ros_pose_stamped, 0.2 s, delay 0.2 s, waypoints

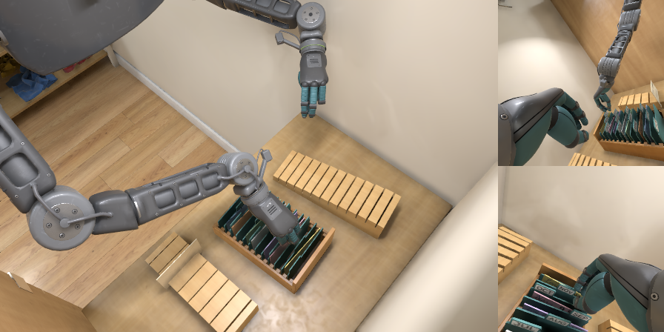R 471 50 164, 13 4 -99, 99 -5 12, 9, tips 15 35 124, 24 59 125, 6 59 125, -10 40 66. L 331 287 292, 35 -37 -86, -60 62 -51, 8, tips 15 -35 124, 24 -58 125, 6 -58 125, -10 -40 66. Base. Camera 693 -222 1063, -40 33 -86, 71 70 -7
right_pose: {position: {x: 0.4713, y: 0.0498, z: 0.1640}, orientation: {x: 0.722, y: 0.689, z: 0.059, w: 0.029}}
right_gripper: {position: 0.0089}
right_thumb: {thumb_x: 0.0150, thumb_y: 0.0349, thumb_z: 0.1242}
right_index: {index_x: 0.0237, index_y: 0.0589, index_z: 0.1252}
right_middle: {middle_x: 0.0062, middle_y: 0.0587, middle_z: 0.1252}
right_ring: {ring_x: -0.0099, ring_y: 0.0402, ring_z: 0.0660}
left_pose: {position: {x: 0.3313, y: 0.2873, z: 0.2924}, orientation: {x: -0.363, y: 0.894, z: -0.247, w: 0.094}}
left_gripper: {position: 0.0081}
left_thumb: {thumb_x: 0.0148, thumb_y: -0.0353, thumb_z: 0.1241}
left_index: {index_x: 0.0239, index_y: -0.0583, index_z: 0.1250}
left_middle: {middle_x: 0.0064, middle_y: -0.0585, middle_z: 0.1250}
left_ring: {ring_x: -0.0098, ring_y: -0.0399, ring_z: 0.0657}
base: {forward: 0.0000, left: 0.0000, turn_left: 0.000}

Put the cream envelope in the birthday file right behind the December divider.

right_pose: {position: {x: 0.4410, y: 0.0084, z: 0.1745}, orientation: {x: 0.726, y: 0.684, z: 0.058, w: 0.027}}
right_gripper: {position: 0.0084}
right_thumb: {thumb_x: 0.0150, thumb_y: 0.0346, thumb_z: 0.1243}
right_index: {index_x: 0.0244, index_y: 0.0580, index_z: 0.1252}
right_middle: {middle_x: 0.0055, middle_y: 0.0578, middle_z: 0.1253}
right_ring: {ring_x: -0.0099, ring_y: 0.0402, ring_z: 0.0661}
left_pose: {position: {x: 0.3312, y: 0.2872, z: 0.2926}, orientation: {x: -0.363, y: 0.894, z: -0.246, w: 0.094}}
left_thumb: {thumb_x: 0.0148, thumb_y: -0.0351, thumb_z: 0.1241}
left_index: {index_x: 0.0237, index_y: -0.0570, index_z: 0.1248}
left_middle: {middle_x: 0.0064, middle_y: -0.0580, middle_z: 0.1249}
left_ring: {ring_x: -0.0098, ring_y: -0.0399, ring_z: 0.0658}
base: {forward: -0.0002, left: 0.0000, turn_left: 0.000}
